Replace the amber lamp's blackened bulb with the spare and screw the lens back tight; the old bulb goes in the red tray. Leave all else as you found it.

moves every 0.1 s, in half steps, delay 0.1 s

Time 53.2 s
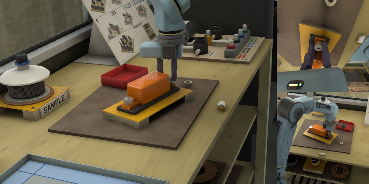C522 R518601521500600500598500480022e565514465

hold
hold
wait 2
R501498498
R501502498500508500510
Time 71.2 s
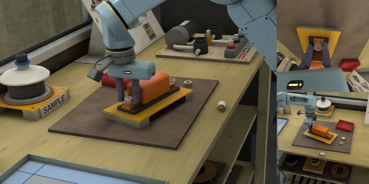C522 R487602493500600500413500549026e535521434

R508500506500590500500
R506502502500556500492
R501502496500486500500
R496500492500420500500
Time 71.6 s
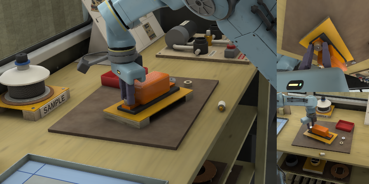C522 R488602495500600500462500593023e529526429

R493500490500386500500
R494500488500384500494
R496500489500406500500
R498500493500436500500
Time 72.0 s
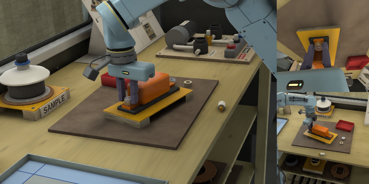C522 R487602493500600500411500546023e535521434

R498500496500466500500
hold
hold
hold
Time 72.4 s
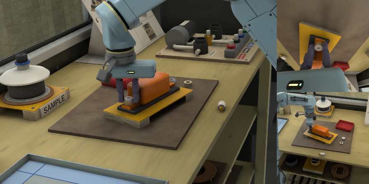C522 R487602492500600500401500517023e537520436

hold
R498500506500550500510
R499502512500598500504
R502502514500618500500e463524469
R508500513499614502500e466524469
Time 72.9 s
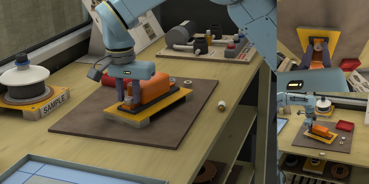C522 R487602493500600500414500550027e534522434

R510500507499594502500
R509500502500556500492
R501500496500486500500
R493500492500418500500
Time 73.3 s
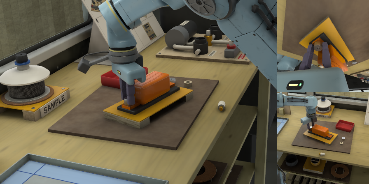C522 R488602495500600500464500593023e529526429

R493500490500386500500
R494500488501384498494
R496500489500406500500
R498500493500442500510
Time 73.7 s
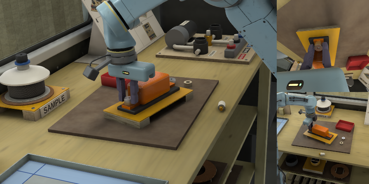C522 R487602493500600500411500547023e535521434

R498500503500514500504
R498500509500580500500
R503500512500612500500e465524471
R508500513499616502500
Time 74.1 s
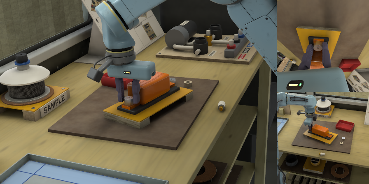C522 R487602493500600500413500549027e535521434

R507500508499592502500
R509500502500556500492
R501500496500486500500
R495500494500420500500
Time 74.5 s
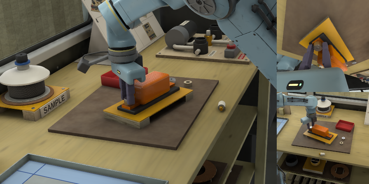C522 R488602495500600500463500593023e529525429

R494500491500386500500
R494500491500384500495
R496500492502408501500
R498500493502444501510
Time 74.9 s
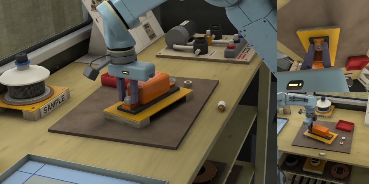C522 R487602493500600500411500546022e535521434

R498500503500514500504
R499500512500582500500
R502500514500612500500e466524469
R507500510500616500500
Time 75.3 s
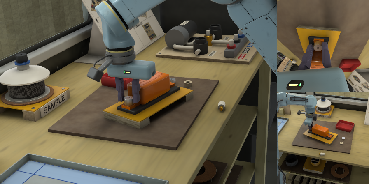C522 R487602494500600500413500550026e535521435

R508500506500592500500
R507500500500556500492
R501500496502486501500
R495502494500420500500
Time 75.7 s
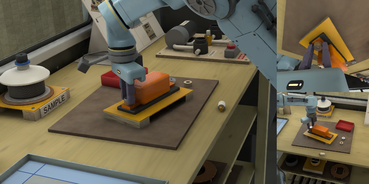C522 R488602495500600500463500593023e529526429

R493502490500386500500
R494500488500384500494
R496500489500404500500
R498500493500442500510
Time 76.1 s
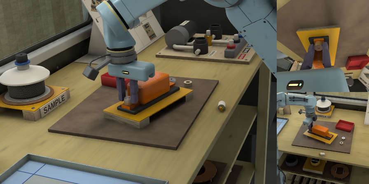C522 R487602493500600500411500546022e535521434

R499500502500512500504
R500500510500582500500
R502500514500612500500e465522471
R506502512500612500500e463524469
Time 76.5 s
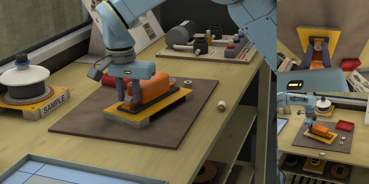C522 R487602493500600500414500551026e535521434

R508502506499592502500e472520474
R509500502499560502492e486512482
R501498496500486500500
R495500494501418498500
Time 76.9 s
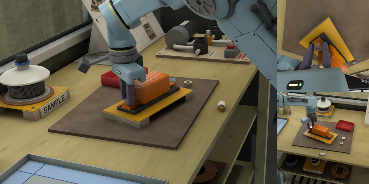C522 R488602495500600500464500593023e529526429

R493500490500386500500
R494500488500382500494
R497498490500406500500
R498498493500444500510
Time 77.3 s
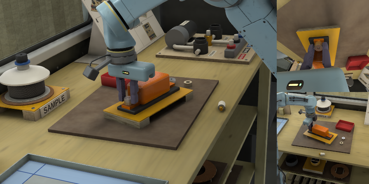C522 R487602493500600500411500546023e535521434

R499498502500512500504
R500500510500580500500
R502500514500612500500
R506500512500614500500e465526471
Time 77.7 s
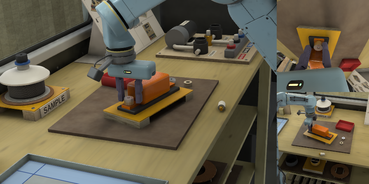C522 R487602493500600500413500550033e535521434

R508500506500594500500
R507502500500558500487
R502500497500486500500
R496500495500420500500
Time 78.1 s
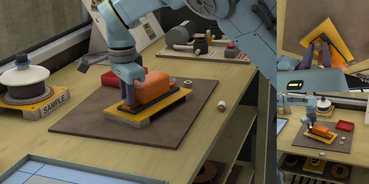C522 R488602495500600500463500593023e529525429

R494500491500388500500
R494500491500384500494
R496500492500406500500
R498500496500442500510
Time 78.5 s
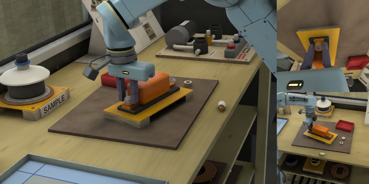C522 R487602493500600500412500547023e535521434

R498500503500512500504
R500500510500580500500
R503500512500612500500e465522471
R506500512500614500500
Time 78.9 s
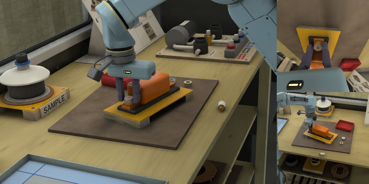C522 R487602494500600500413500550027e535521434

R508500506500592500500
R507500500499556502492
R501500496500486500500
R495500494500420500500
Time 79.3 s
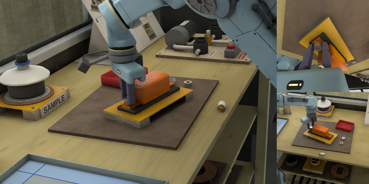C522 R488602495500600500463500593023e529525429

R493500490500388500500
R494500488502386501495
R496500489500406500500
R498500493500432500500
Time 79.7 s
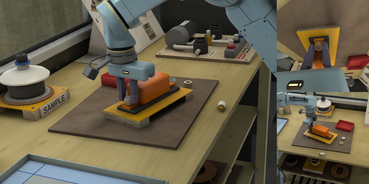C522 R487602493500600500412500548022e535521434

R498500496500464500500
hold
R498500499
hold
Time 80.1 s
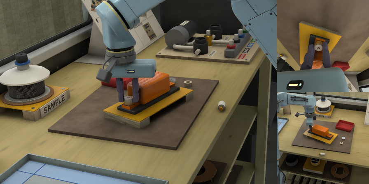C522 R487602492500600500401500517022e538519437

R497500500500508500510
R498500506500548500504
R499500512500592500500e471518475
R503502512500614500500
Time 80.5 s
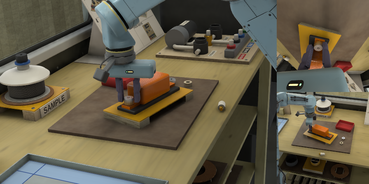C522 R487602493500600500405500531027e536520436

R507502510500612500500
R510500507500590500500
R508500503502558501492
R501500496500486500500
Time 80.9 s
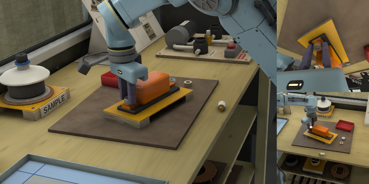C522 R488602495500600500455500589026e530525430

R495500494500418500500
R493500490500388500500
R494500488500384500495
R497500490500406500500
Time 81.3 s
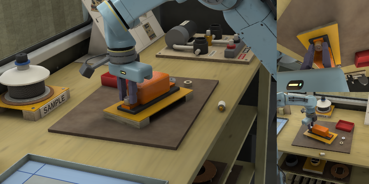C522 R487602494500600500423500563022e534522433

R498500493500444500510
R499500502500514500504
R498500509500580500500e474518478
R503500512500612500500e465524471
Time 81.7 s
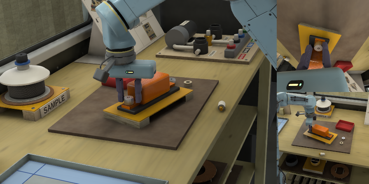C522 R487602493500600500405500531031e537520436

R506500512500614500500e466524472
R510500507499592502500e475518476
R506500502499556502492e487510485
R502500497500486500500
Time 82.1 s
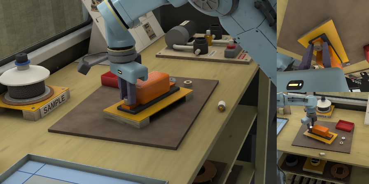C522 R488602495500600500454500589026e530525430

R495500494501418498500
R494500491500388500500
R496500489500386500494
R497500490500406500500
